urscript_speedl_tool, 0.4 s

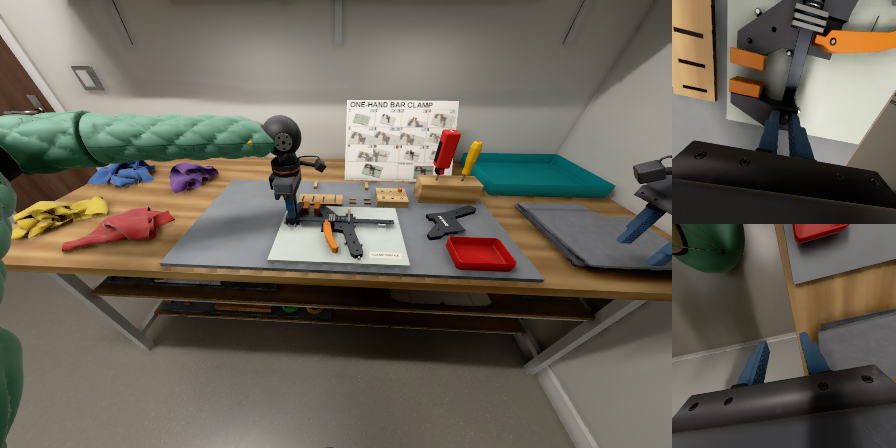R 539 280 281, 0 100 0, 6 0 100, 43. L -124 372 519, 0 100 0, -6 0 -100, 14. Base. Head 3 38. Camera 434, 0 63 78, 100 0 0

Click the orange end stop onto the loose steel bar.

speedl(in_tool([0.000, -0.001, 0.000, 0.00, 0.00, 0.00]), a=5) # right
rq_move(154) # right
speedl(in_tool([0.000, 0.002, -0.010, 0.00, 0.00, 0.00]), a=5) # left
rq_move(196) # left
set_base([0.000, 0.000, 0.000])
set_head([0.00, 0.00])
